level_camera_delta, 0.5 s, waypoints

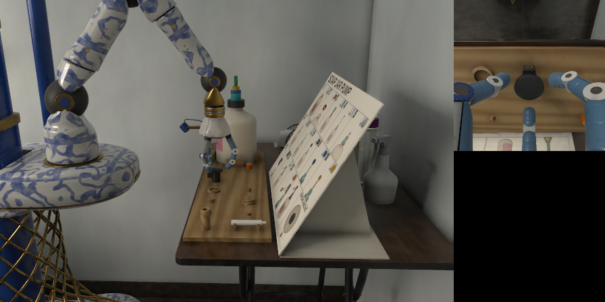R -38 411 1221, 0 100 1, 55 -1 84, 55, tips 0 -36 147, 31 18 146, -31 18 147. Base. Camera 476, 0 29 96, 100 1 0

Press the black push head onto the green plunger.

R500512500500501501499t500500500i499500500m500500500 B500500500
